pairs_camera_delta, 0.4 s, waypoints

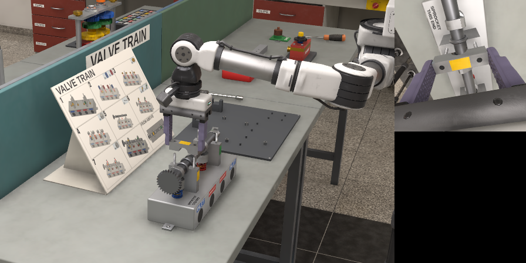R -29 25 1540, -3 92 40, -93 -17 32, 72. Base. Camera 1671, 3 -92 -39

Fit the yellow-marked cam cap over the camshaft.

position x=-1 y=+17 z=+8 grip=-10 | base forward=+0 left=+0 turn_left=+0.0
